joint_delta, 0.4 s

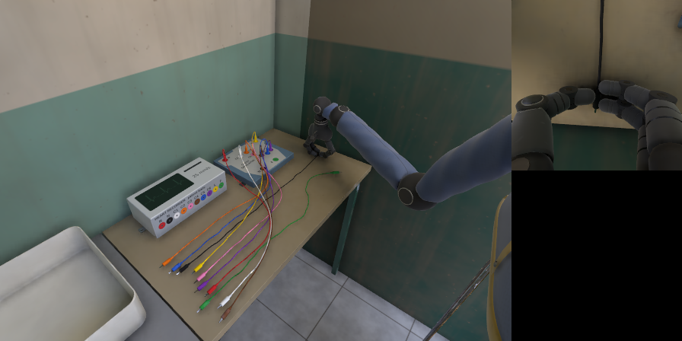R joints 21 13 29 80 -23 -103 -5, 747 -639 4, -2 -10 -100, 100 -7 -1, 4, tips 0 -14 156, 15 12 158, -15 14 159. Torso joints 931. Base. Camera 309 452 778, 48 -64 -60, -81 -59 -2

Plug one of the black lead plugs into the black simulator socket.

R500500500499500500500497t500501501i500500501m500497499 B500500500
